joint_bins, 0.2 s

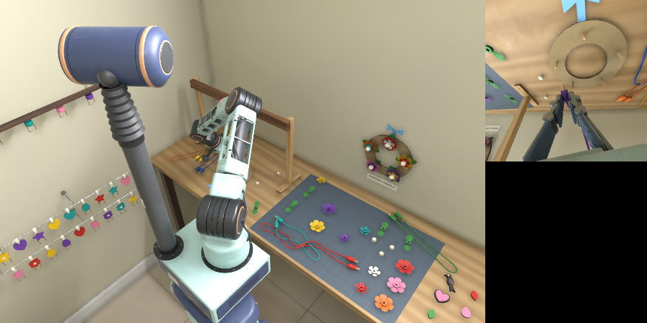R joints -30 64 42 90 -91 67 -70, 472 412 105, 55 -17 -82, -1 98 -21, 14. Torso joints 408. Base. Camera -325 -507 1123, 51 57 -65, 71 -70 -7

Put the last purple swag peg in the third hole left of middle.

123 135 137 93 166 153 132 0 129 128 128 128
